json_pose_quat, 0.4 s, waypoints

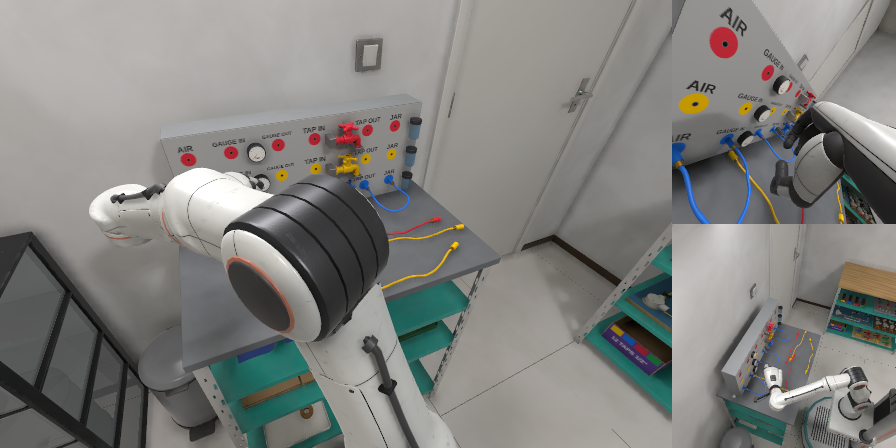R 663 67 121, 26 -41 -87, 39 -78 48, 12, tips 24 43 155, 25 92 157, 9 62 106, -14 57 94, -30 56 84. Base. Head -23 38. Camera 20 123 586, 72 -31 -62, -40 -92 0
{"arm": {"position": [0.663, 0.067, 0.121], "rotation": [0.238, 0.941, 0.228, 0.080], "gripper": 0.012, "thumb": [0.024, 0.043, 0.155], "index": [0.025, 0.092, 0.157], "middle": [0.009, 0.062, 0.106], "ring": [-0.014, 0.057, 0.094], "little": [-0.030, 0.056, 0.084]}, "base": [0.000, 0.000, 0.000], "head": [-0.409, 0.672]}

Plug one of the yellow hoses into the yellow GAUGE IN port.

{"arm": {"position": [0.640, 0.059, 0.078], "rotation": [0.109, 0.911, 0.390, -0.081], "index": [0.024, 0.092, 0.157]}}
